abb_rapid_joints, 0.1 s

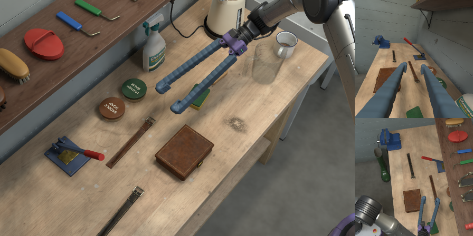R joints 35 63 84 61 74 32, 805 -118 170, 28 83 -49, 95 -30 3, 69. Torso joints 348. Camera 225 659 1478, 32 -46 -83, -77 -63 5
MoveAbsJ [34.7,63.0,83.5,60.7,74.3,31.6], vmax, fine, tool0;
g_MoveTo 69.5;
Set_torso [348.3];

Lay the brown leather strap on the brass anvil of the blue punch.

MoveAbsJ [31.4,68.4,72.8,55.5,77.1,35.4], vmax, fine, tool0;
